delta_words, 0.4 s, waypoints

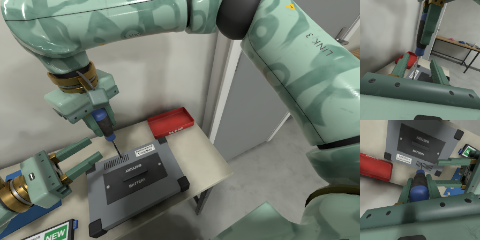R -184 270 233, -1 100 1, -51 1 -86, 29. L -221 313 193, 69 1 73, 73 0 -69, 50. Base. Camera 505, 0 73 68, 100 0 0

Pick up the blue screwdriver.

R left 18 down 2 near 24 cw 15 close 29 L left 19 up 3 near 13 ccw 1 tipright 1 close 20 B500500500
